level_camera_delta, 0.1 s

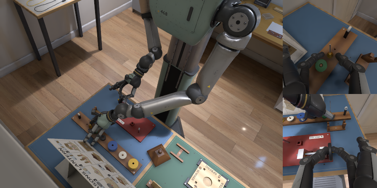R -15 956 700, -51 67 -54, -74 -2 67, 3, tips 0 -11 144, 23 78 145, 0 10 146, -23 86 142. L -174 1016 536, -70 71 0, 6 6 100, 29, tips 0 24 145, 23 -103 129, 0 -22 147, -23 -103 129. Base. Camera 1847, 8 79 60, 100 -9 0

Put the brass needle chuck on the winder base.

R500500500500500500497t500523486i500500500m500464476r500503498 L500500500500500500499t500498500i500501500m500502500r500501500 B500500500
